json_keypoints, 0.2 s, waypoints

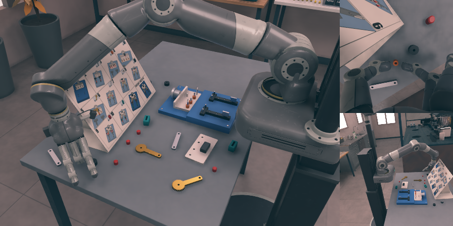R 637 311 20, -10 -8 -99, -75 66 2, 23, tips 0 -25 158, 30 125 157, 0 22 160, -30 125 157. Base. Camera 62 821 750, 33 -72 -61, -91 -42 0
{"arm": {"points": [648.9, 320.6, 139.5, 652.9, 297.0, 19.9, 620.7, 325.5, 21.0], "thumb": [0.0, -24.6, 157.5], "index": [30.3, 124.7, 156.7], "middle": [0.0, 21.7, 160.2], "ring": [-30.3, 124.6, 157.0]}, "base": [0.0, 0.0, 0.000]}

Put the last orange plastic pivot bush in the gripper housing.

{"arm": {"points": [648.8, 320.8, 128.6, 653.1, 297.6, 9.0, 621.1, 325.9, 10.0], "thumb": [0.0, -24.7, 157.6], "index": [30.3, 124.8, 156.7], "middle": [0.0, 21.3, 160.2], "ring": [-30.3, 125.3, 156.7]}, "base": [-0.1, 0.0, 0.000]}
